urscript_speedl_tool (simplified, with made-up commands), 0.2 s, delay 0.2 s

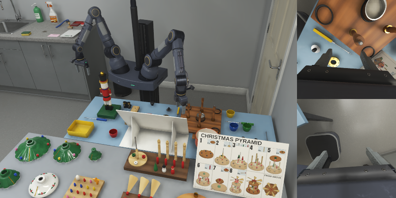R -623 1010 1884, 0 100 0, -87 0 50, 110. L 158 1050 1358, 0 100 0, 33 0 -94, 80. Base. Camera 1902, -4 58 82, 100 6 0

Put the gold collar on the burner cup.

right: speedl(in_tool([0.000, 0.000, 0.000, 0.00, 0.00, 0.00]), a=5)
right: rq_move(0)
left: speedl(in_tool([-0.113, -0.139, 0.055, -0.02, 0.01, -1.15]), a=5)
left: rq_move(69)
set_base([0.000, 0.000, 0.00])
